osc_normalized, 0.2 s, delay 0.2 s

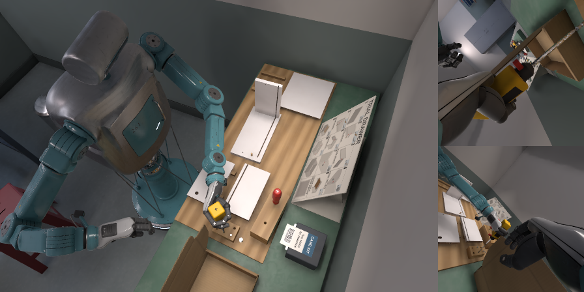R 407 -357 305, 33 27 -90, 69 58 43, 23, tips 15 28 124, 24 66 125, 6 66 125. L 615 -213 241, 93 -37 -3, 37 93 -4, 0, tips 20 -54 100, 21 -53 114, 5 -42 99. Base. Camera 800 -429 1172, -32 42 -85, 89 45 -11

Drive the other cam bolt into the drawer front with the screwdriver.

[0.000, 0.000, 0.000, 0.000, 0.000, 0.000, 0.52, 0.000, 0.000, 0.000, 0.000, 0.000, 0.000, 0.000, 0.000, 0.000, 0.005, -0.007, -0.004, 0.000, 0.000, 0.000, 1.00, 0.000, 0.000, 0.000, 0.000, 0.000, 0.000, 0.000, 0.000, 0.000, 0.000, 0.000, 0.000]
